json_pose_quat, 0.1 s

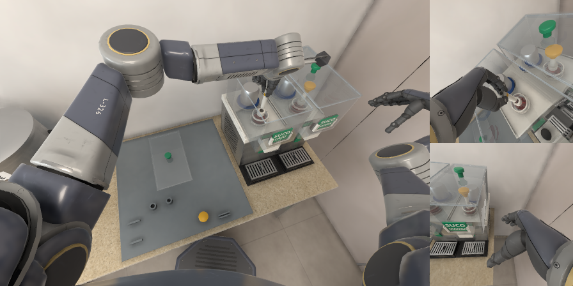R 561 -497 356, -4 50 -87, 100 8 0, 96, tips 15 -12 123, 21 106 124, 4 106 125, -13 107 122, -28 104 102. L 607 -123 386, 3 -7 -100, -99 -14 -2, 7, tips 15 -34 124, 24 -55 126, 7 -57 125, -10 -43 56, -22 -42 51. Base. Head 6 57. Camera 105 4 819, 54 5 -84, 10 -100 0
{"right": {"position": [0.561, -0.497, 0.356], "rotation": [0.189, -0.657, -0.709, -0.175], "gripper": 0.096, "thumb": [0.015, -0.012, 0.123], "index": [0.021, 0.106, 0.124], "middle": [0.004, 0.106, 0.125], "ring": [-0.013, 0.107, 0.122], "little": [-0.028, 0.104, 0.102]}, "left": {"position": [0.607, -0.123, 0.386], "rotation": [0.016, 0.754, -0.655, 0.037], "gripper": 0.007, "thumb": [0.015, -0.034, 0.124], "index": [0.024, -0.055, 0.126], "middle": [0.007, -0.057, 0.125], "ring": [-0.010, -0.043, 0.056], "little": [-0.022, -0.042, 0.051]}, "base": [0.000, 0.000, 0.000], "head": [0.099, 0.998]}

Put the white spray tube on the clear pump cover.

{"left": {"position": [0.606, -0.122, 0.382], "gripper": 0.000, "thumb": [0.019, -0.050, 0.119], "index": [0.021, -0.044, 0.122], "middle": [0.006, -0.050, 0.122]}}
